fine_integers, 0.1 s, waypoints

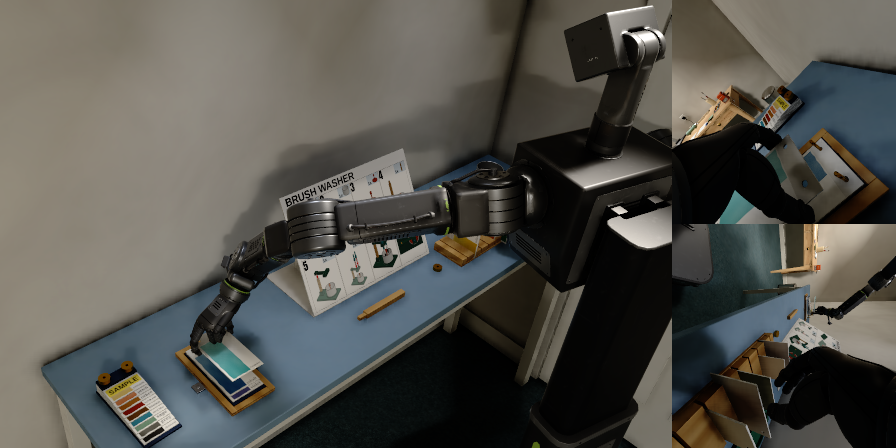R 474 -286 118, 68 19 -71, -26 96 0, 19, tips 13 24 104, 20 55 105, 5 55 105, -8 33 55, -18 33 50. L 380 613 72, -3 -4 -100, 24 -97 3, 73, tips 14 3 104, 20 -85 105, 6 -81 105, -9 -35 48, -18 -35 44. Base. Camera -639 964 1157, 69 -43 -58, -48 -88 8
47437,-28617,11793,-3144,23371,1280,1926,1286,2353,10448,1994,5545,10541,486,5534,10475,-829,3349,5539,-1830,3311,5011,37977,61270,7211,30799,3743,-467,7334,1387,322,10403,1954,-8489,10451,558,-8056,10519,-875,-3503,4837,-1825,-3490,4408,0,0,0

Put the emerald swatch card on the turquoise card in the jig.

47395,-28638,11852,-3206,23333,1370,2013,1302,2360,10449,1994,5582,10554,485,5582,10479,-830,3356,5501,-1816,3313,5019,38156,61447,5926,30975,3700,-516,5854,1451,-599,10500,1972,-7783,10571,552,-7841,10528,-842,-3473,4854,-1771,-3401,4400,2,42,-1
